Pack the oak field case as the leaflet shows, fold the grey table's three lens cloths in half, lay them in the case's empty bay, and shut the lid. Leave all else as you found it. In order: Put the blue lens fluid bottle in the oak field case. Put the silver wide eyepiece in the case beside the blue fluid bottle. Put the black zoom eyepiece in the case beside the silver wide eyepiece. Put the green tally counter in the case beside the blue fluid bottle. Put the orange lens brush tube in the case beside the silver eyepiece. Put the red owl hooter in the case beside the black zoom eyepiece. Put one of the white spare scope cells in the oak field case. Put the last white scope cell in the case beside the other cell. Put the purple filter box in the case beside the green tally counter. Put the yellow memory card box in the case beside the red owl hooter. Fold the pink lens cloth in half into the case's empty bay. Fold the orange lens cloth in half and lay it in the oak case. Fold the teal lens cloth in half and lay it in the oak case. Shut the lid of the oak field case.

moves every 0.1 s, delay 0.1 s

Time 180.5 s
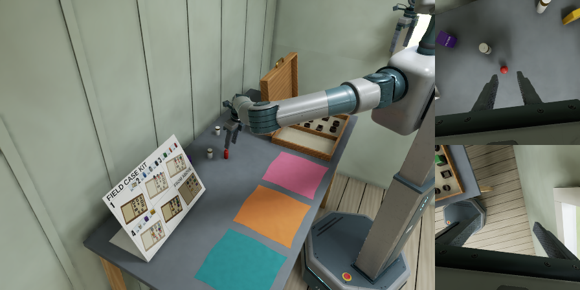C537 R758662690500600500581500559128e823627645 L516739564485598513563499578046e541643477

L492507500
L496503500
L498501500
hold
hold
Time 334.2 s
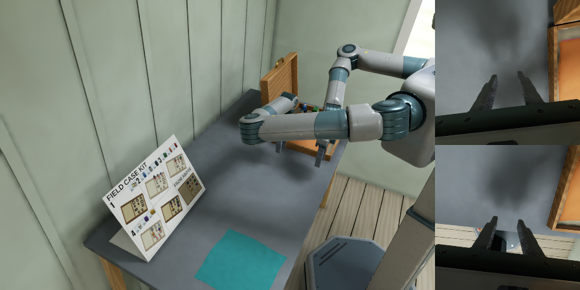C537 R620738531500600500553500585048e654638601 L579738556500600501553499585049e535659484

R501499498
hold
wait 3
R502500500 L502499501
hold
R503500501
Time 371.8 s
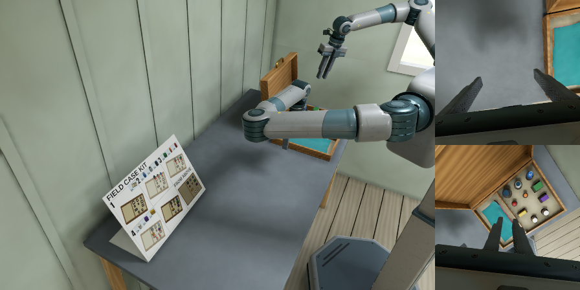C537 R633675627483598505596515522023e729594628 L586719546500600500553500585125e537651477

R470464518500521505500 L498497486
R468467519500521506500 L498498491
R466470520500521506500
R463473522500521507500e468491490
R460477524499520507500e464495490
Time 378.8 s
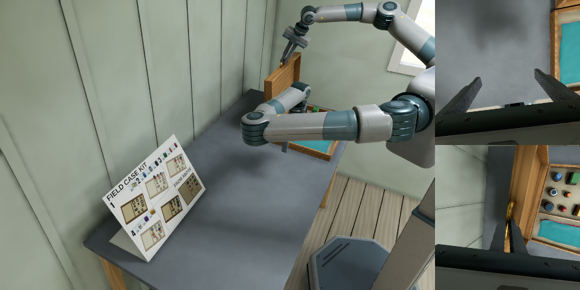C537 R589667653470594517581535452010e693597620 L585718541500600500553500585128e536650472

R528497485500499498500
R530498484
R531499484499499498500
R532500483
R532501483499499498500
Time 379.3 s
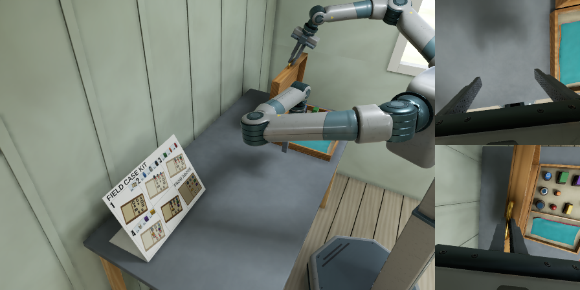C537 R599665646471594517581534452010e704592622 L585718541500600500553500585128e536650472

R533502483e523491503
R535504482
R536505481500499498500
R537507481500499497500
R537509481
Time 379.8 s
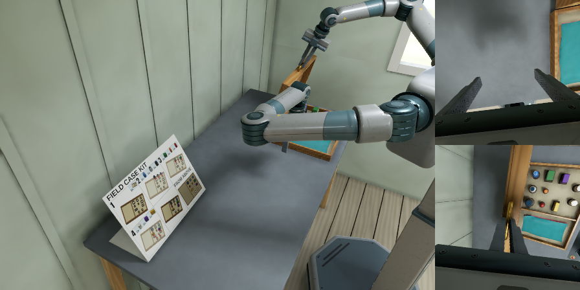C537 R612666639471594516581533452010e716588624 L585718541500600500553500585128e536650472

R537510481
R538512481500499498500
R538514481499499498500e524500502
R538516481
R538518481499500497500
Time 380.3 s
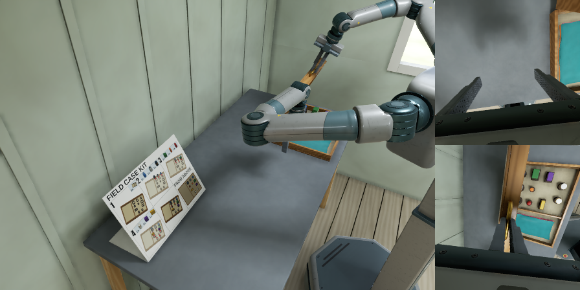C537 R626671631473595515582531452010e728587625 L585718541500600500553500585128e536650472

R537519482
R536521482
R535522483500500498500
R535524483
R534526484499500498500e517509503
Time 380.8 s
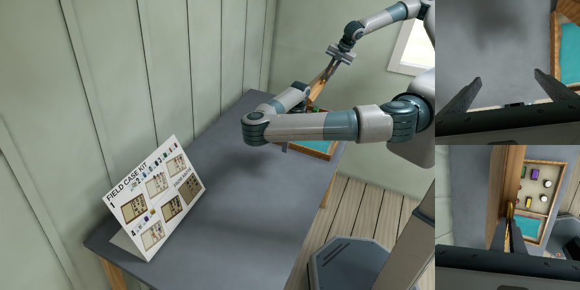C537 R640678623475596515583529452009e738589626 L585718541500600500553500585128e536650472

R533527484
R532528485
R530529486500500498500
R529530487e513526508
R528530487499500498500e513530509
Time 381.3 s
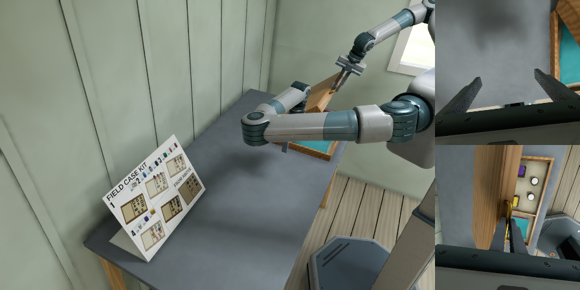C537 R653689615476596514583528452010e746594627 L585718541500600500553500585128e536650472

R526531488
R524531489
R523531490
R521531491500500498500e507528506
R520531492e507533506
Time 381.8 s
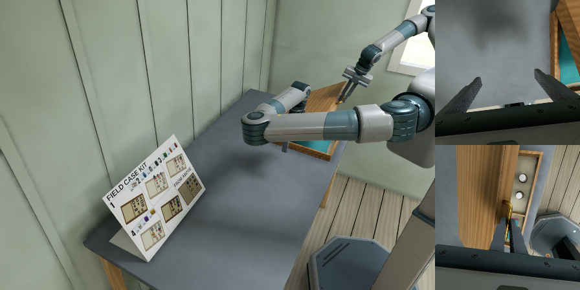C537 R663702610477596513584526452009e751605630 L585718541500600500553500585128e536650472

R518531493
R516530494500501498500
R515529495
R514528496
R512527496
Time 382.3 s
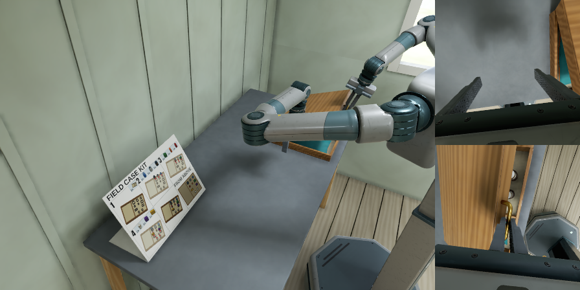C537 R669715606479597512584525452010e754616632 L585718541500600500553500585128e536650472

R511526497499500499500e502523501
R510524497e505527501 Le499498500
R509523498e504526500
R508520499500501499500
R507518499
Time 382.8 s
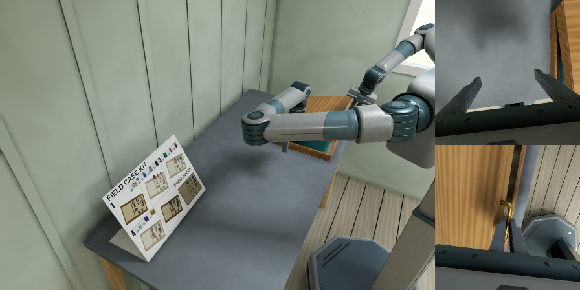C537 R673726604479597511585523452010e756626633 L585718541500600500553500585128e536650472

R506516500
R505514500
R505511500
R503507501
hold
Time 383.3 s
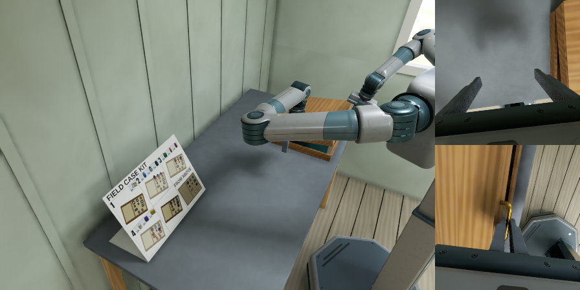C537 R675733603480597511585523452010e756632633 L585718541500600500553500585128e536650472

hold
hold
R502502502
R503506501
R504510501500501499500
R504513501
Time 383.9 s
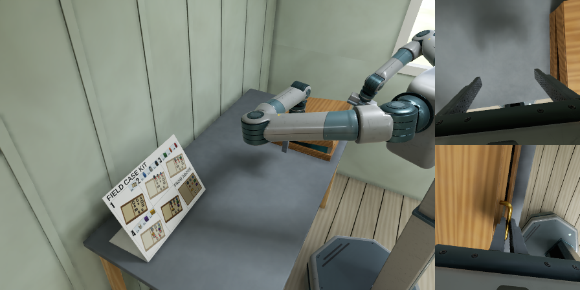C537 R675734603480597511585523452010e756633633 L585718541500600500553500585128e536650472

R504515500
R504516500
R504517501
R504516501500500499500
R504514501e494506500
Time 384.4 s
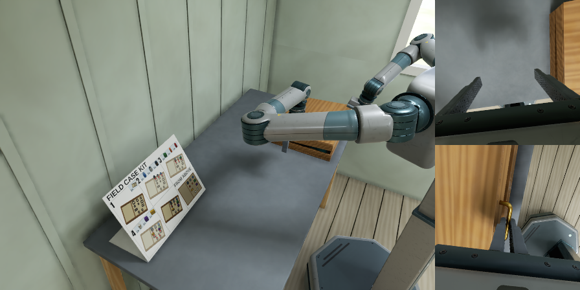C537 R676740602480597511585522452010e756638633 L585718541500600500553500585128e536650472

R503512501
R503510501500501499500
R503509501
R502507502
R502505502e500508499
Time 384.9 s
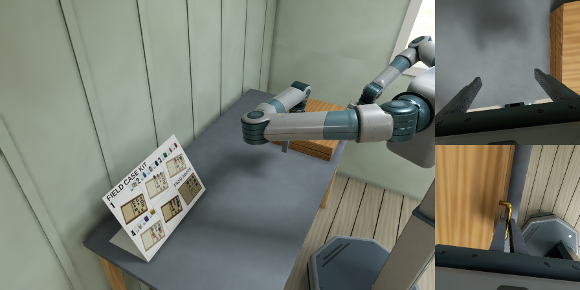C537 R677746602481598510585522452010e754640633 L585718541500600500553500585128e536650472

R502503502e501507499
Re501506499
hold
hold
hold
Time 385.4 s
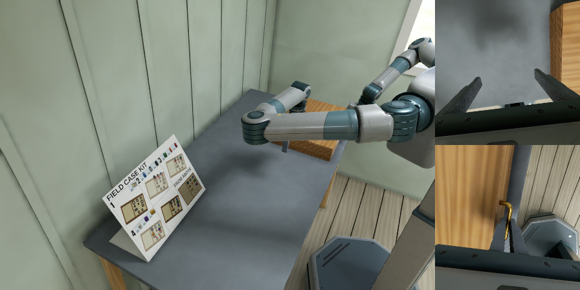C537 R677746602481598510585521452010e755642633 L585718541500600500553500585128e536650472

hold
R502503502501501499510
R502503502501501499508
hold
R500499500500500500500
hold
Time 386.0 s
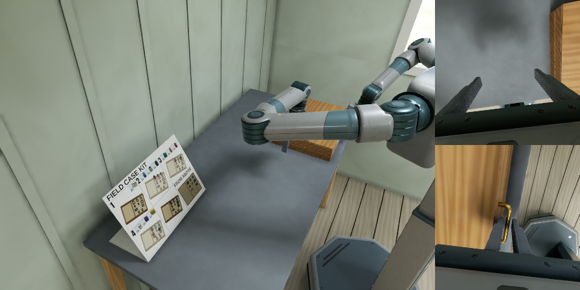C537 R677748603482598511585521451020e755643633 L585718541500600500553501585128e536650472

hold
R501498499
R501496499
R502492499
R502488498
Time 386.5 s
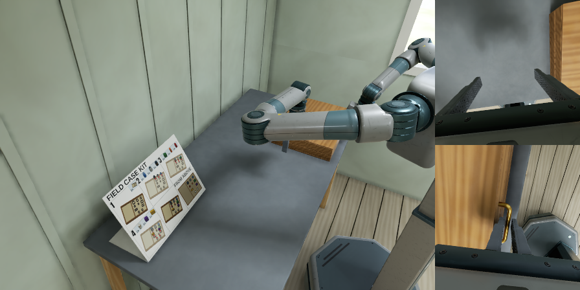C537 R677747603482598511585521451018e755642633 L585718541500600500553500585128e536650472

R504482497
R505477496
R505472496500500500508
R505468498
R505466500500500500525e510477499
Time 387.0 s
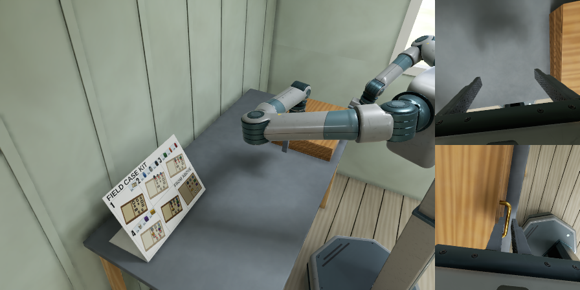C537 R678740602482598511585521451026e758638632 L585718541500600500553500585128e536650472

R504464504e511474498 Le500500501
R503464507500500500526
R502464510
R502466510500500500521
R501468509
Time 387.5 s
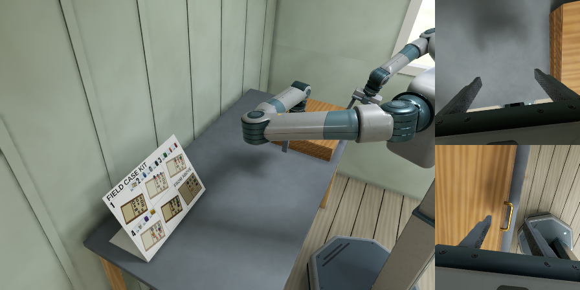C537 R680725604481598511585522451077e764629631 L585718541500600500553500585128e536649472

R502471508500500500516
R501474507
R501478506500500499510e506485498
R501482505e501488498
R501486504500500500504e502489498
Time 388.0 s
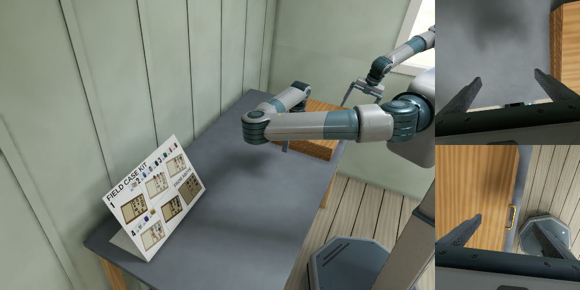C537 R680714608481598511585521451124e768622629 L585718541500600500553500585128e536649472

R501490502e502494498
R501493501
hold
hold
hold
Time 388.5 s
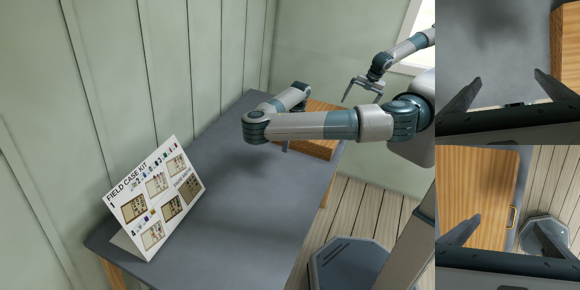C537 R681710609481598510585521451128e770619629 L585718541500600500553501585128e536649472

R500499499
hold
hold
hold
R499499499
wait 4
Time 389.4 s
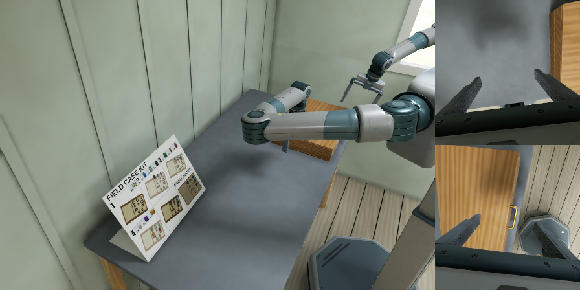C537 R680710609481598510585521451128e770619629 L585718541500600500553500585128e536649472

hold
hold
hold
hold
hold
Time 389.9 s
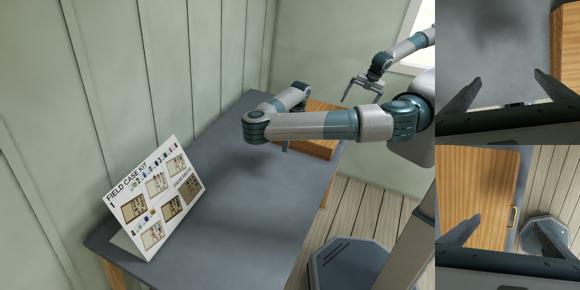C537 R680710609481598510585521451128e770619629 L585718541500600500553500585128e536649472

hold
hold
hold
hold
hold
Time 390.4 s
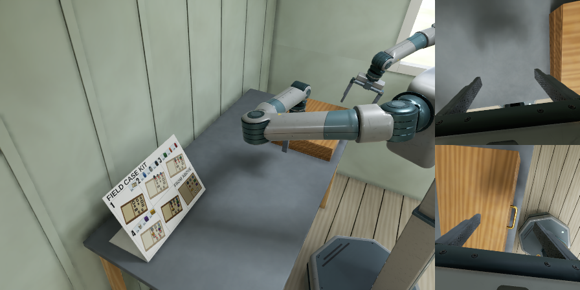C537 R680710609481598510585521451128e770619629 L585718541500600500553500585128e536649472

done
